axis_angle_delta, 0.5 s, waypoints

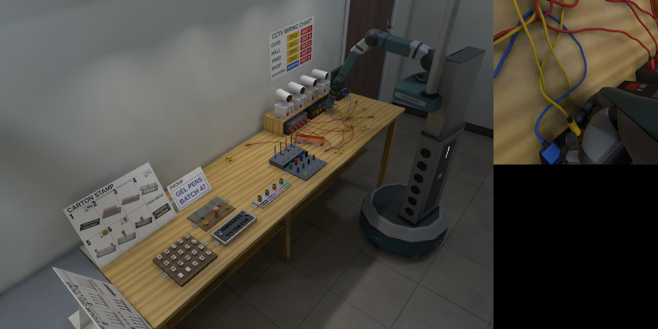R 646 121 26, 55 -47 -69, -11 78 -61, 12, tips 18 27 106, 17 65 108, 6 44 71. Base. Camera -896 1890 1243, 67 -45 -59, -59 -80 -6

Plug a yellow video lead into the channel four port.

position: -0.7 -0.2 -0.1; rotation: 0.85 0.48 0.21 0.1; gripper: 1.1; thumb: 0.0 0.1 0.0; index: 0.0 0.0 0.0; middle: 0.0 0.0 0.3
base: 0.0 0.0 0.0
